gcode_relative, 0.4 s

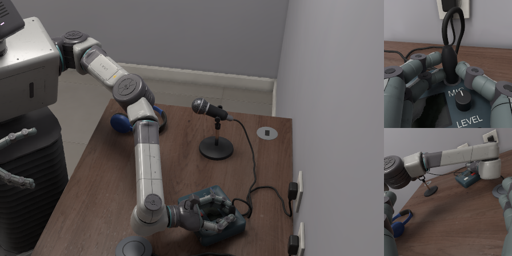R 541 -68 238, 45 89 -7, 80 -44 -40, 126, tips 0 -75 146, 12 74 147, -12 74 147. L 868 345 66, 35 92 -16, 91 -37 -18, 12, tips 0 17 144, 12 -14 146, -12 -9 146. Camera 1549 -310 1088, -63 48 -61, 59 81 3

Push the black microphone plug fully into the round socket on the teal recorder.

T1 G91 G1 X-0.3 Y0.2 Z0.2
T2 G91 G1 X-0.6 Y-0.1 Z-2.6 A0.0 B0.0 C0.0 S14.7
T2 M100 (thumb) 0.0 31.8 17.7
T2 M100 (index) 0.0 -24.3 11.5
T2 M100 (middle) 0.0 -26.5 14.1
